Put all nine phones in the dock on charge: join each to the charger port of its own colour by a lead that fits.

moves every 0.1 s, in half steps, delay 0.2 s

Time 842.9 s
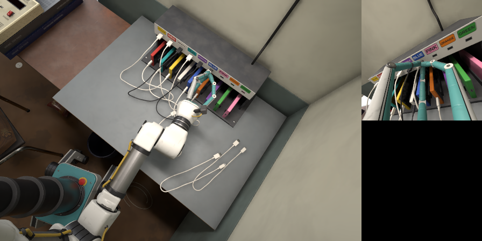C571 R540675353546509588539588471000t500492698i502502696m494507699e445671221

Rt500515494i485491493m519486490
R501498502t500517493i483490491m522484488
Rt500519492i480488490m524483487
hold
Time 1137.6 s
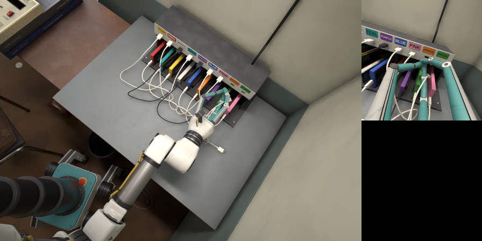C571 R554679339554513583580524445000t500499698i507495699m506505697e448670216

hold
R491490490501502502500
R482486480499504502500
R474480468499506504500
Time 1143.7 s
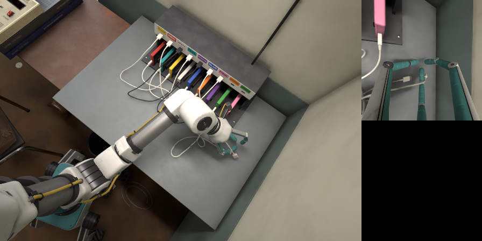C571 R569700297564576491532463413019t500484700i514508699m486508699e446670262

R478494504505522476500
R482494503505518480500
R488494503
hold
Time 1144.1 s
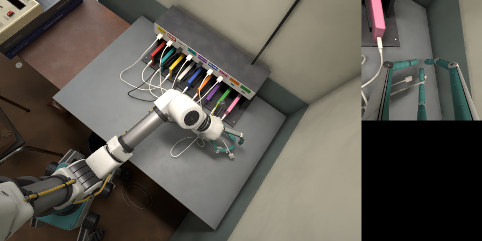C571 R567698297573567484515462409019t500484700i514508699m486508699e439671262

hold
hold
hold
hold
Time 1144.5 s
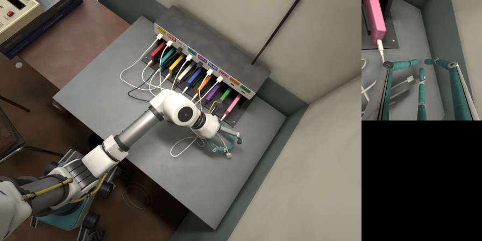C571 R566698298574564482511462408020t500484700i514508699m486508699e439671262

R503496497499498504500t500494500i505503500m495503500
R509496495498494509500t500489500i510506500m490506500
R515494494498490513500t500485500i514508500m486508500
R517496493498488515500t500486500i513508500m487507500
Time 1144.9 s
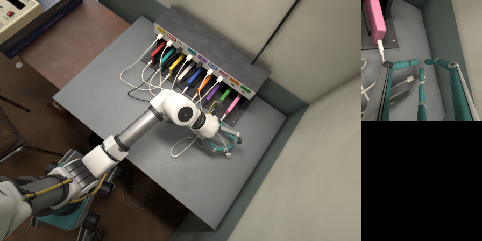C571 R567698298574565482512462408026t500480700i517509699m483510699e440671263

R519496492497486518500i508505500
R521496492497484520500
R522496491498484521500
R522498491497482526500
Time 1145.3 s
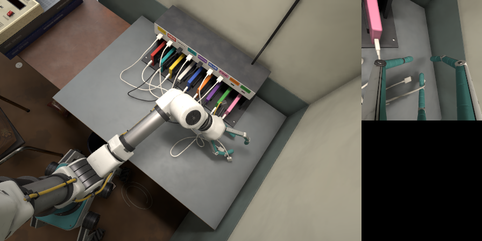C571 R569698297569571486521462410059t500464700i531518699m469518699e444670263

R522500491498480528500
R522504491496478530500
R521510494493478533500
R517514495490476536500
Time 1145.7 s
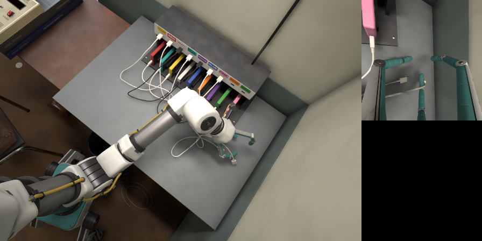C571 R573699296560580492535465413060t500463700i531518699m468518699e453668264

R514516498488476537500
R511516501486478537500
R507516504485478536500
R506514507485478536500
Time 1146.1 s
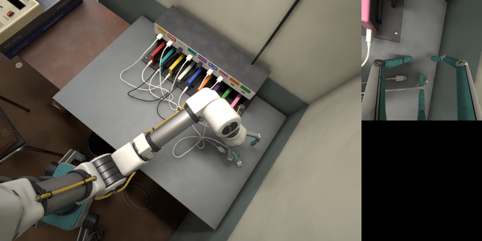C571 R575702296546588494550468419060t500463700i531518699m468518699e461664266

R504510507484480536500
R504506507483482534500
R502502508480484533500
R503500510480486531500
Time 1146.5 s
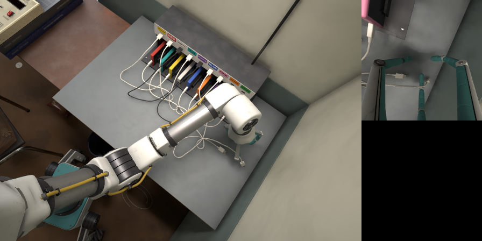C571 R575706297526596490566474430060t500463700i531518699m468518699e475655270

R501498510482488530500
R501498510481488528500
R500498508481488528500
R502498508483490526500
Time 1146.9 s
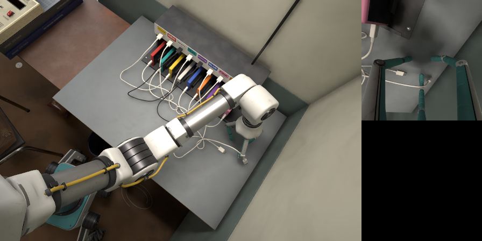C571 R575707298510598481576480438060t500463700i531518699m468518699e485645276

R501496502487492519500
R498494499
R495488497
R493476498
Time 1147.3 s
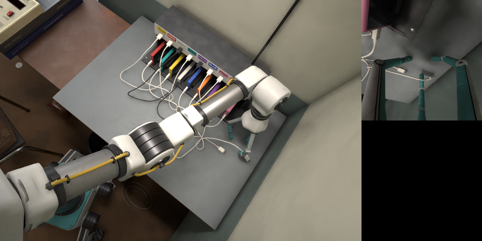C571 R575707299499596473581485444060t500463700i531518699m468518699e492634281

R493462498
R491450497
R491448497
R493452496
